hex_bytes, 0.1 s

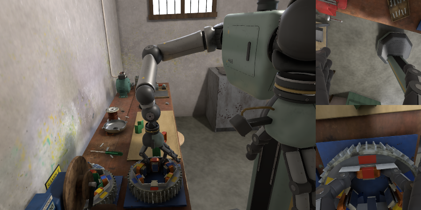R -38 574 754, 2 100 0, 100 -2 0, 43, tips 0 -32 145, 23 95 136, 0 29 146, -23 102 129. L 186 250 267, 0 100 0, -16 0 99, 126, tips 0 76 145, 23 -74 147, 0 -74 147, -23 -74 147. Base. Camera 649, -2 38 93, 100 4 0

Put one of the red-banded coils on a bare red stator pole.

7FF8017CB8008008009FE8007DC80180080080080081B800800800800800800800800800800000800800800800800800800800800800800800800800800
